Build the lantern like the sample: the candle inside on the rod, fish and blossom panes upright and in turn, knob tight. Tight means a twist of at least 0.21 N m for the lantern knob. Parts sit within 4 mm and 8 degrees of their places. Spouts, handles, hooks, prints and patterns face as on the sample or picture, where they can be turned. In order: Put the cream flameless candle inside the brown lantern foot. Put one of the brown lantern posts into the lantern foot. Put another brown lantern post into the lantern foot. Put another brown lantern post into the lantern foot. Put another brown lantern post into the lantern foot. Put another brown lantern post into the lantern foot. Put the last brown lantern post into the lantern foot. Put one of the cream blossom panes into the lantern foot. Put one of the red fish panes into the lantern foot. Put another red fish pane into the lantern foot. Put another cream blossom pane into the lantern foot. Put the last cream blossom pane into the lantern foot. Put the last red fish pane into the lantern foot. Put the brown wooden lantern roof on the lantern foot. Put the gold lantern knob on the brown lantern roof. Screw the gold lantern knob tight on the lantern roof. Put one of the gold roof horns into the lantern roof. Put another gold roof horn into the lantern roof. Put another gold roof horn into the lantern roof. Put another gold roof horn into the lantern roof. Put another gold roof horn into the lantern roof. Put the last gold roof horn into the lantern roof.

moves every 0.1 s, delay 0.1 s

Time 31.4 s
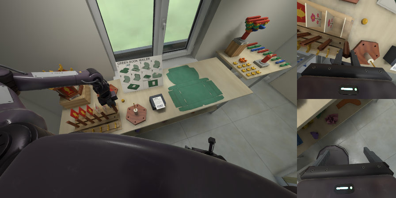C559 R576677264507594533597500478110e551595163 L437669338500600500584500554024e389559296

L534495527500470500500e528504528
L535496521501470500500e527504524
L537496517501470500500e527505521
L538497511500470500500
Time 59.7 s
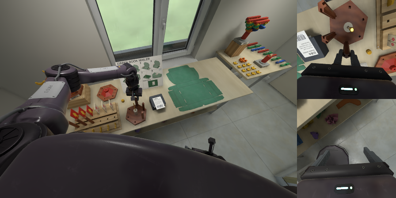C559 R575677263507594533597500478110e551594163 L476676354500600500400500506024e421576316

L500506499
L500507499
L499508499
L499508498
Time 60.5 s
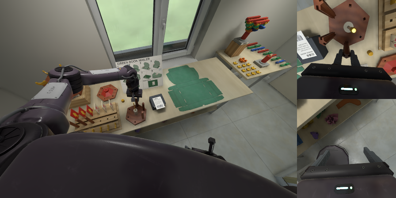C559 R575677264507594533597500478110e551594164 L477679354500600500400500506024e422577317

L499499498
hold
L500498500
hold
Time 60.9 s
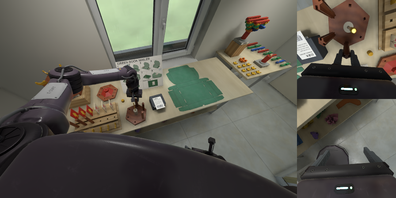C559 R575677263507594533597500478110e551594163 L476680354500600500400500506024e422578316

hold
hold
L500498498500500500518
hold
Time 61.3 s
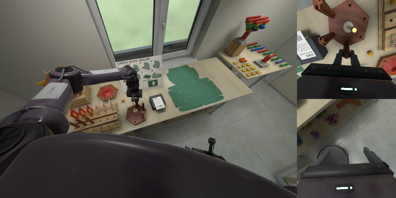C559 R575677263507594533597500478110e551594163 L476680354499600500400499506024e422578316

hold
hold
hold
hold
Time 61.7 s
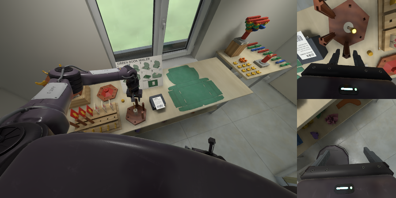C559 R575677263507594533597500478110e551594163 L476679354499600500400499506042e422578316

hold
hold
L500489499
L500479499
L500476499
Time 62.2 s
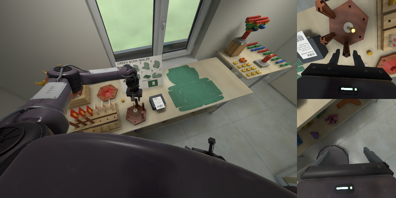C559 R575677263507594533597500478110e551594163 L476676353499600500400499506042e422577316

L498479498
L492484496500499500500
L484489492500497500500
L470493486500496500500
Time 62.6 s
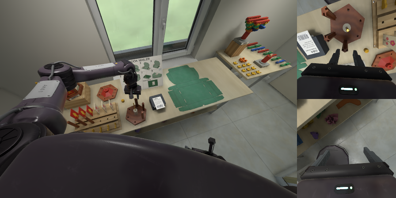C559 R575677263507594533597500478110e551594163 L474668352499600500400499505042e418573316

L458494481500495500500
L450495477500495500500e458489474
L447496475500494500500e457486469
L446497475500493499500
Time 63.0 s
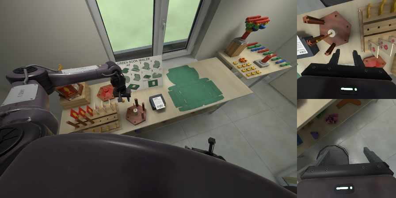C559 R575677263507594533597500478110e551594163 L455666344499600500400499497042e402570307

L446498475499494500500
L447498476499494500500
L447498476500494500500
L446499475500493500500
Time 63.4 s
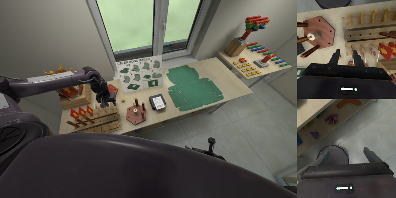C559 R575677263507594533597500478110e551594163 L431665334500600500401500487042e386564291

L446499475500493500500
L447499475500494500500
L448500475500494500500
L450502477500494500500
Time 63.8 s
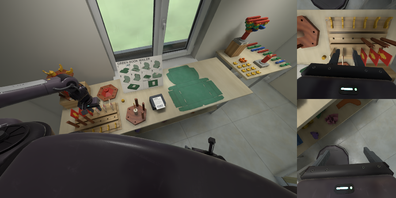C559 R576677264507594533597500478110e552595164 L408665324500600500403500478042e377556273

L454503479500494500500
L466504484500496500500
L478506489500498501500
L490510495500499501500
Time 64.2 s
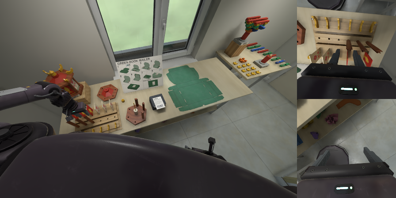C559 R576677264507594533597500478110e552595164 L390667316501600500404500471042e374550262

L498514498
L501516500
L501517500
L501517499
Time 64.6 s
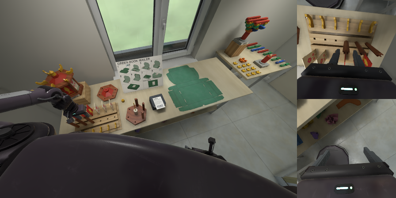C559 R576677264507594533597500478110e552595164 L388674315500600499405500470042e374551264

L501514499
L501508499
hold
hold
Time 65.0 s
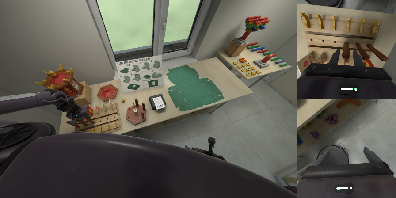C559 R576677264507594533597500478110e552595164 L388679315500600499405500470042e375554267

hold
hold
hold
L501498499
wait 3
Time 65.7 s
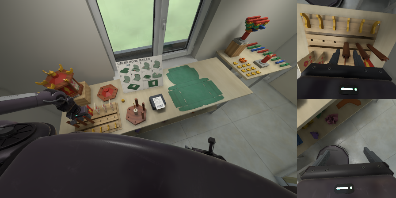C559 R576677264507594533597500478110e552595164 L388679315500600500405500470042e375554267

L501499499500500500460
L501499499500500500460
L501499499501500500460
hold
L500500499500500500469
hold
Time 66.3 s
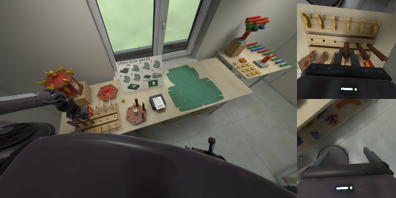C559 R576677264507594533597500478110e552595164 L388679315500600500405500470024e375554267

hold
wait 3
L501490499
L501480499
L501479499
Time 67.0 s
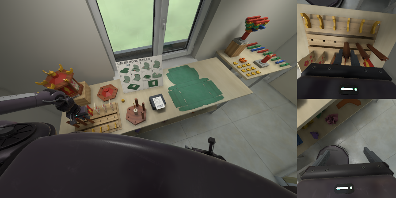C559 R576677264507594533597500478110e552595164 L388677315500600500405500470024e375553266

L504482499
L515486499500501500500
L527490500500503500500
L542493501500505500500
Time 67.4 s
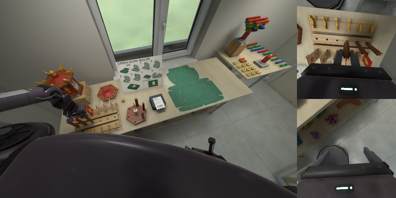C559 R576677264507594533597500478110e552595164 L391670315500600500404500471024e374550263

L554494501500507500500
L560494501500507500500
L561495500500507500500
L561497500499508500500
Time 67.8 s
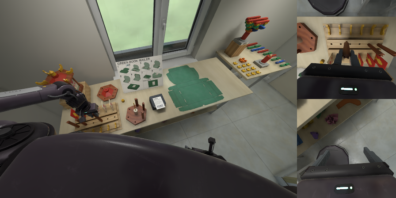C559 R576677264507594533597500478110e552595164 L413667316500600500402500480024e376554269

L562498501499508500500e516520540
L562498501500507499500e522517543
L561497501501507499500
L561499499500507500500
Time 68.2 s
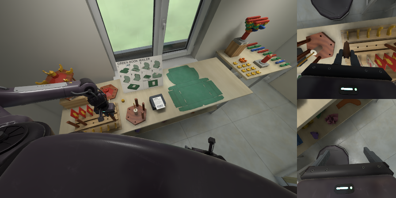C559 R575677264507594533597500478110e551595164 L440666316500600500400500491024e382562285

L560500499500507500500
L555501500500507500500
L546503500500506500500
L531505499500504500500
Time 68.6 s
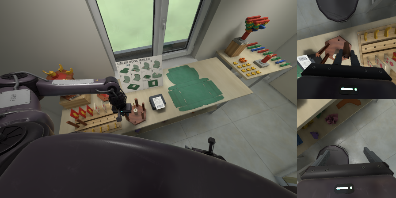C559 R575677263507594533597500478110e551594163 L462666317501600500400501501024e398572303

L517508499
L507511499
L501513499
L499508500
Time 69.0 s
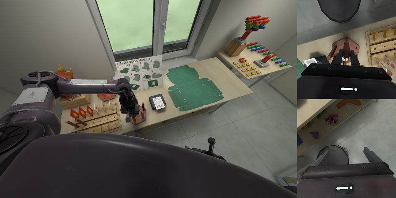C559 R575677263507594533597500478110e551594163 L474670317500600499400500505024e406576308

hold
L500500499
hold
hold
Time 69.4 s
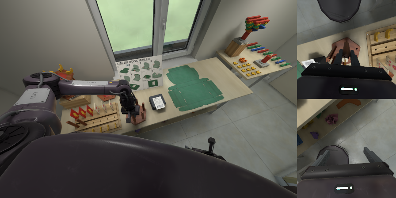C559 R575677263507594533597500478110e551594163 L474673317500600500400500505024e406577307

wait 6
L500500499
hold
hold
hold
hold
L500500500
L500501500e501497502
L500501499
